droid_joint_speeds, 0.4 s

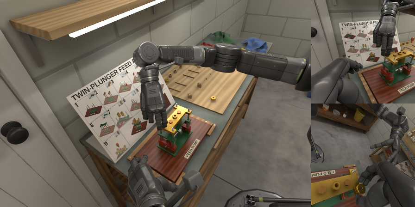R joints 101 15 -74 53 118 -94 -71, 564 -36 164, 0 0 -100, -42 91 0, 28, tips 15 25 124, 24 68 125, 7 68 125, -10 40 66, -21 39 60. L joints 83 60 -67 106 105 -45 20, 519 139 152, -13 -60 -79, -89 43 -18, 96, tips 15 12 123, 21 -106 124, 4 -106 125, -13 -107 122, -28 -104 102. Torso joints 193. Base. Camera 426 362 610, 26 -71 -65, -96 -28 -8

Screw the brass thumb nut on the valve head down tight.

[0.00, 0.02, 0.00, 0.04, -0.01, 0.04, 0.06, 0.80, 0.000, 0.006, 0.000, 0.000, -0.010, 0.001, 0.000, -0.010, 0.001, 0.000, 0.000, 0.000, 0.000, 0.000, 0.000, 0.00, 0.00, 0.00, 0.00, 0.00, 0.00, 0.00, 0.00, 0.000, 0.000, 0.000, 0.000, 0.000, 0.000, 0.000, 0.000, 0.000, 0.000, 0.000, 0.000, 0.000, 0.000, 0.000, 0.000, 0.000, 0.000, 0.000]
